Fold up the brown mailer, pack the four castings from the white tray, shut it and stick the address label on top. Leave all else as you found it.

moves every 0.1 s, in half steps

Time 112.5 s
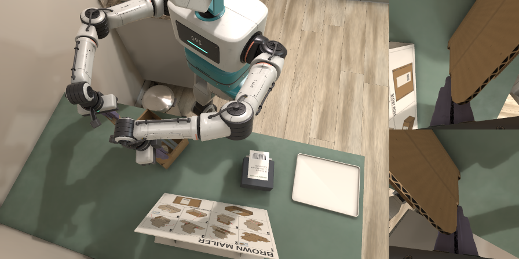C566 R396713358499598518400500491002e394650421 L450713315518598503488499599002e513646317

R524502504496554502500 L496502524497446504500
R522502500498554501500 L495500522497446504500
R522502496497554499500 L493500521499446503500
R522502496496554500500 L489502519498446505500
R522502496494552501500 L490502520496446506500e514490498
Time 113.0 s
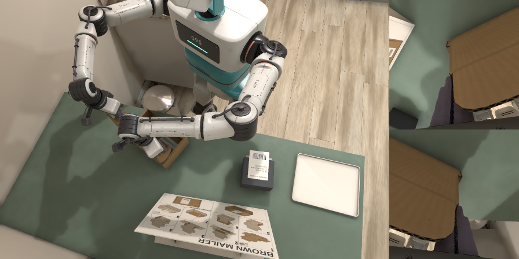C566 R402713358505599513409499542002e392650424 L448713321512599508440501580002e515645316

R523506498488548503500 L493506521494450510500e525482497
R524510504484542508500 L500510522487458515500
R522518514473526517500e475484559 L509518524475476523500
R522526523466508525500e474482570 L518526524466492527500
R521534530464502531500 L522532527461498530500
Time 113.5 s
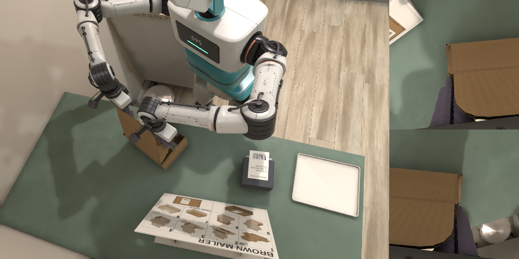C566 R409717360493599490426501567002e387646437 L449717328492599491419499559002e527639314

R521538530462500532500 L522536527459500531500
R519540526462500532500 L521540525459500531500
R518542523464500531500 L518540520461498530500
R515540517466502527500 L514538515466498527500
R511536513471502523500 L510534511469500524500
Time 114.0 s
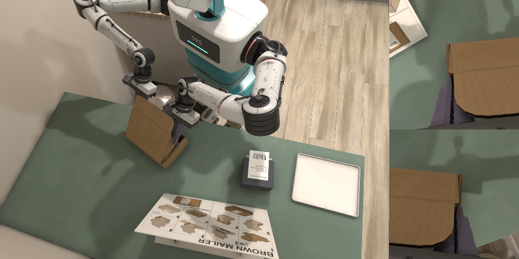C566 R414727367464582455425503566002e384650444 L454728334464582456420497560002e525637315

R506522508482500513500 L506522508481500516500
R503508501
Re503494496
hold
R500502500 L497500499
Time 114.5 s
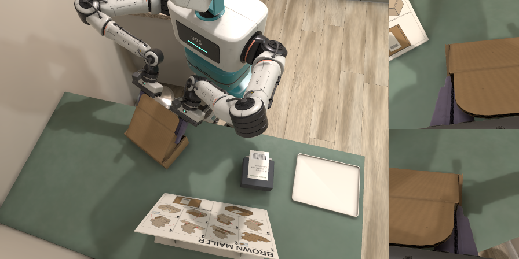C566 R415730368460576449425504565002e384652442 L455730335458576450420496560002e520640316

R500502500500500500530
hold
hold
hold
R500498500502500499500
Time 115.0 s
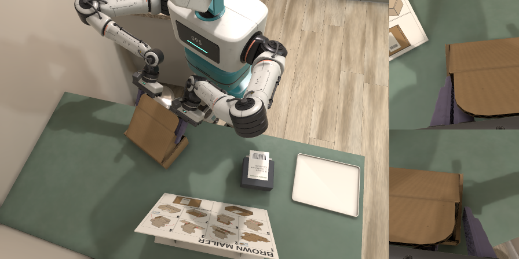C566 R415730368460576448425504565032e384652442 L455730335458576450420496560002e520640316

R513490518509498496500
R525482539518494491500
R503482556518494491500
R469488564514496493500
R456494557506500480500e483508635
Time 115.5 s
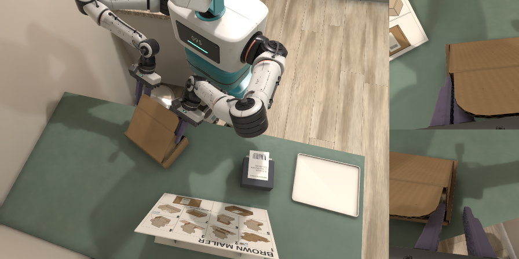C566 R414727379466584457422501563032e382649454 L455730335458576450420496561002e519640316

R464496541497502461500e491528662
R481492525494504445500e506538650
R495486509492504437500
R504482500488502435500
R507482501490502434500
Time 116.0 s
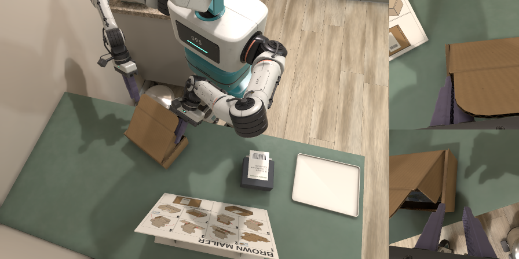C566 R410724385510587452435542563032e383658490 L455730335458576450420496560002e520640316

R505480502490504434500
R505478502490504434500
R505474502490502434500
R505472502490502434500
R503472501489504432500
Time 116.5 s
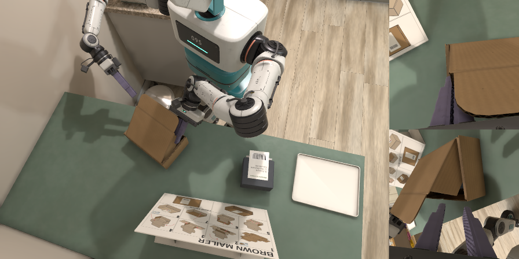C566 R411717386556560444477577559032e386666497 L455730335458576450420496560002e520640316

R500470500488504435500
R498474501491502449500
R500482500494500465500e498524492
R500486500496500473500e502538499
R499488503497502475500e505552502 Le497496504
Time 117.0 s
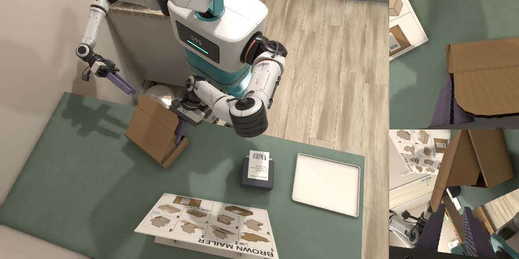C566 R410711386575526439514584553032e385674495 L455730335458576450420496560002e520640316

R498488501497502475500e509554505
R505488496496502473500e510560497
R518484482495502467500e515580490
R531486472495502467500e518580487
R548492461497502479500e515566481
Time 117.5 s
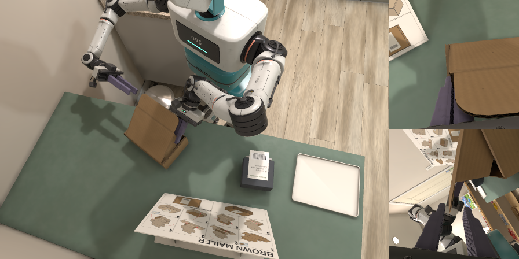C566 R414708383578503437538578550032e389693494 L455730335458576450420496560002e519639316

R558496454e511552477 L500500500
R554498456e512548474
R540500468e512540479
R521500483
hold
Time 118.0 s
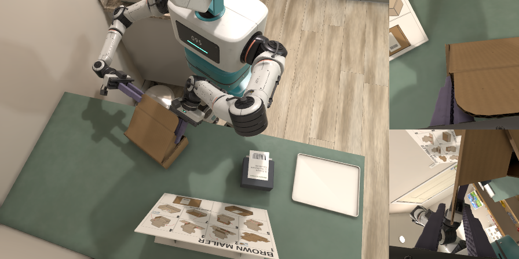C566 R426707373577500437540577549032e391704489 L455730335458576450420496560002e519639316

hold
R498500501500500500468 L500500500500500500526
R500500500
hold
hold
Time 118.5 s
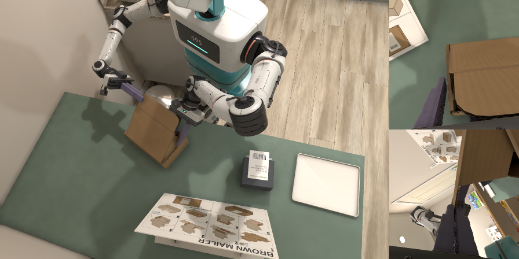C566 R426707373577500437540577549002e391704489 L455730335459576450420496560028e519639316

hold
L514492515505502493500
L533482535512504483500
L553482519512504483500
R500504500e504508498 L570490480510504489500e597488480
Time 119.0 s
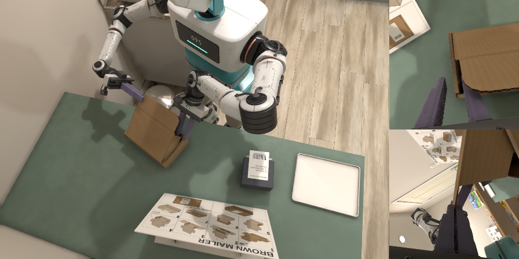C566 R426707373578500437540578549002e391704489 L464727339465583457422499563029e525636316

R504514503494500505500e512520501 L552498446518504496500e641508474
R501528511486500513500e520528508 L524506420530504497500e655532476
R496544524485500519500e525528515 L496512404539502494500
R494552534482496522500e523522516 L477512396544498494500
R490556540483492524500 L464512389542496495500
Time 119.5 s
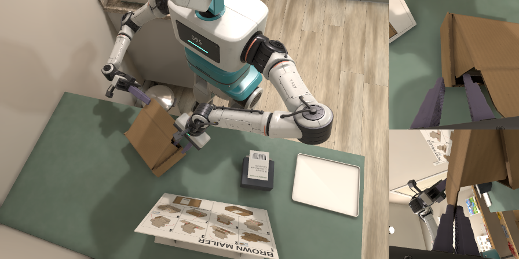C566 R430714374576497435531590532003e398713490 L460727323459591496431472567028e558644311

R490558543483492524500 L461508386539496493500
R504546527482496522500 L446498424542504500500
R512542516483498519500 L447496437540506501500
R512536512483498519500 L443500452539506503500
R509528509483498519500 L431512480535506508500
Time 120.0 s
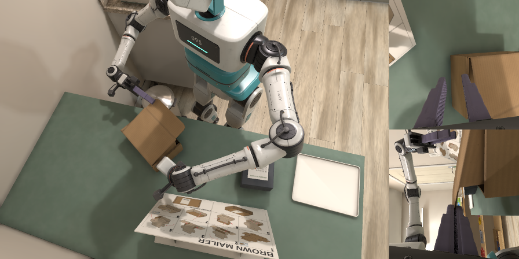C566 R431726380577499436513598514002e403717494 L445727305459584536435446554028e545657307

R505518506482498518500 L420526510529506510500
R501508502485498514500 L417534535523506511500e419550508
R500500500486500513500 L418538551516504510500e430540511
R499496498486500513500 L420538556511502510500e436544515
R498494496485500514500 L427536560513502509500e445556520
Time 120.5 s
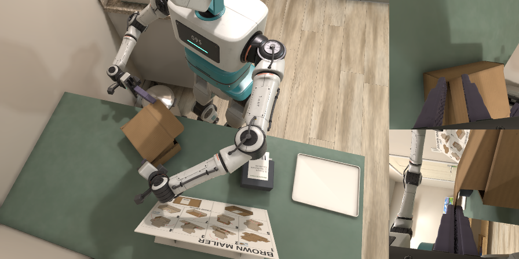C566 R431727382577500436500600500002e405718494 L424734314454572552444431546028e523670309

R498492492481498516500 L436548575514506506500
R492492479476500518500 L450558584512506503500
R487494468467502525500 L473564586
R496504495500500500500 L496506495500500500500
L497506495
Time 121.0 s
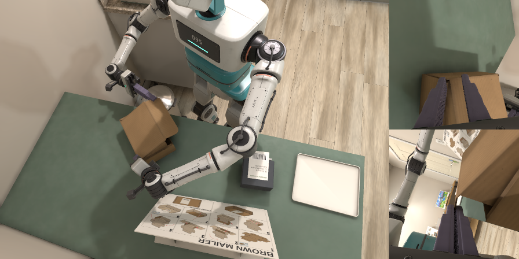C566 R431727383579502439490599490002e405719494 L416734316450569552448428545028e517675311

hold
L502504508
R500496496 L504504505
L504504505502500499500
L496496502500498500500
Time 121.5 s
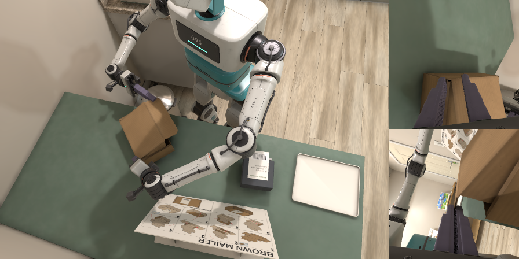C566 R431726383579502438491599491002e405719494 L415734317449568553448427544028e517676311

L484484499499498503500
L464480499496496506500
L445490502493492508500e477492511
L444510507493492508500e471502514
L455528508495494507500e480514514
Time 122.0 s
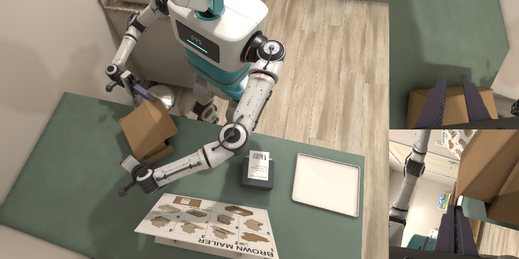C566 R431726383579501438491599491002e405719494 L405732318443567547450426545028e512675314

R500500500 L474540510496496506500
L488544512
L507536510500498500500
L525518506502498499500
L536506505504500498500
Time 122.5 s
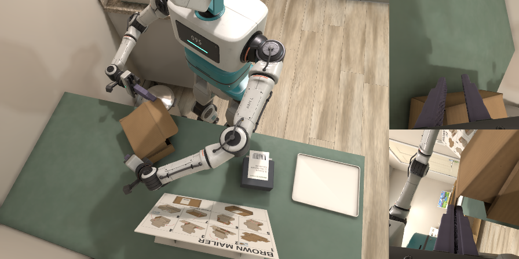C566 R432726383579501439491599491002e405719494 L403741321441567545450425544028e513680314

L538504506505502496500
L537504511506504495500
L535502518506506495500
L534500526508508494500
L533500533507508492500e514490493
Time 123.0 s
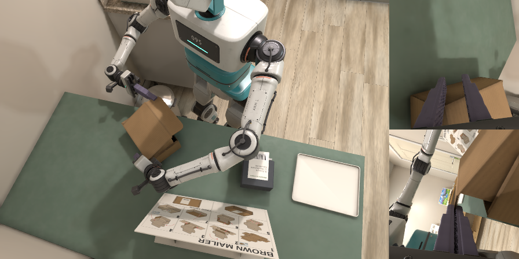C566 R432726384581501442491599490002e405719493 L414742322446567551449426543029e520680311

L532500538509510491500e509490496
R491502486499510498500 L534500539513514489500
R492502488 L528504526511510490500
L514504520
hold
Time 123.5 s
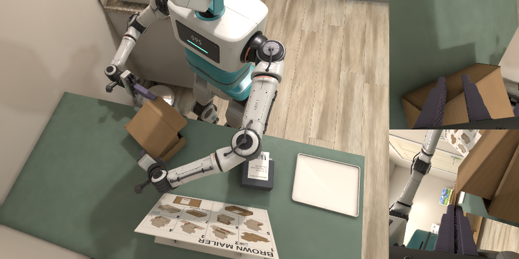C566 R432726384581501442492599490002e405719493 L420742326452567557448426543028e521679310

L504502518503504496500
hold
hold
R495502489500506500500 L499504512504508500500
R497500495497502499500 L493504503501516502500
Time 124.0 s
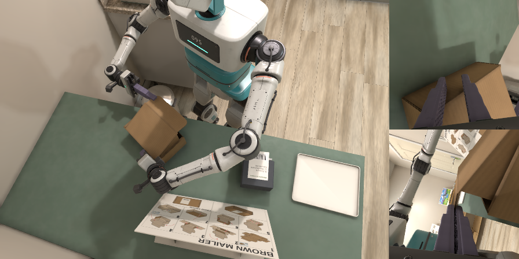C566 R432726384581501442491599489002e405719493 L420742326454567559450426545028e520679311

R498498496495500503500 L480504510499516503500
R498494496492500506500 L469500524
R498494496487500511500 L470498534
R495494494481500516500 L476498534
R490496489472502525500 L486500522
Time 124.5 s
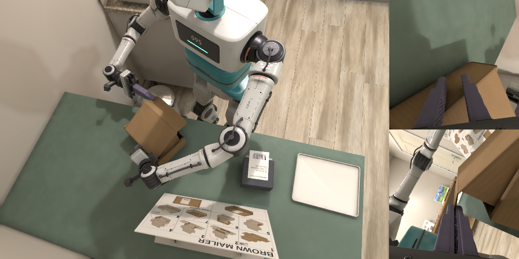C566 R431725383582503442482596479002e405720491 L413742333457567561453426548028e512681314

R488500488465504533500
R488502488461504539500
R488506488461502539500e505504496
R485506487461502539500e504504494 L501500502
R484506485461502539500e506508495
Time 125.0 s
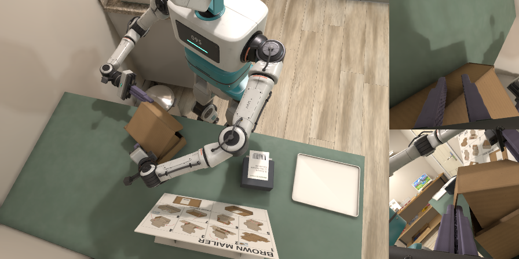C566 R428726379579511439451570449002e405721489 L413742333457567561453426548028e512680315

R483502484462502536500
R482496482465502533500
R488490488487504511500
R496480497519502480500
R504474505536502460500
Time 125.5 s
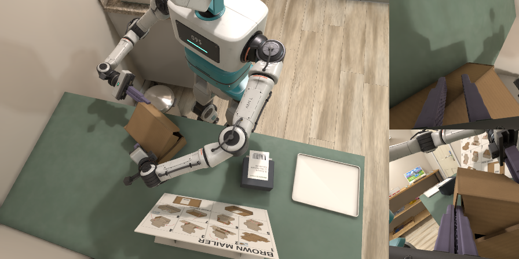C566 R425724377577513438443559442002e405722487 L413742333457567561453426548028e512680315

R505472506542502453500
R504472505544502452500
R501470502542500453500e485484501
R500468500542500453500
R500468500542502453500
